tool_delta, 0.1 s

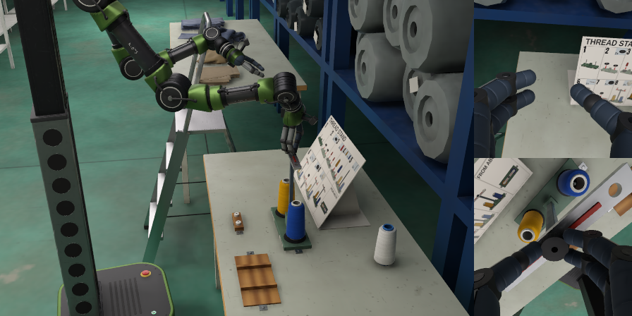R 170 747 1600, -2 100 -4, -55 -4 -84, 20, tips 0 -19 145, 12 19 146, -12 17 146. L 81 638 2100, 82 57 4, 6 0 -100, 36, tips 0 27 146, 12 -26 146, -12 -26 147. Base. Camera 1802, -1 44 90, 100 2 0

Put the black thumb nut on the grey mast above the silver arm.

R500499501499498557485t500510497i500489496m500489496 L500500500500500500501t500500500i500500500m500500500 B500500500
